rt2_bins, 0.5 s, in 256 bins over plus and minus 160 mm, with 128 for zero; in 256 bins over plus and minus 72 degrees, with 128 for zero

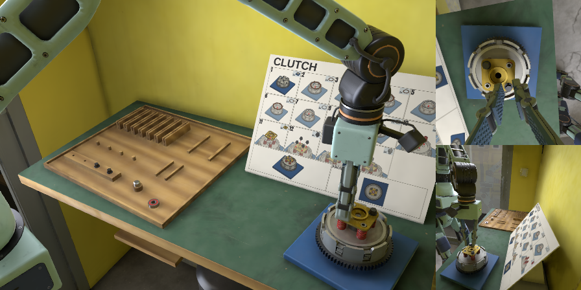R 525 -332 130, 0 0 -100, -95 -31 0, 18. Base. Camera 8 -545 610, 59 60 -54, 69 -72 -6

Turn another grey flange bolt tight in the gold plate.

0 128 128 128 128 128 128 243 128 128 128
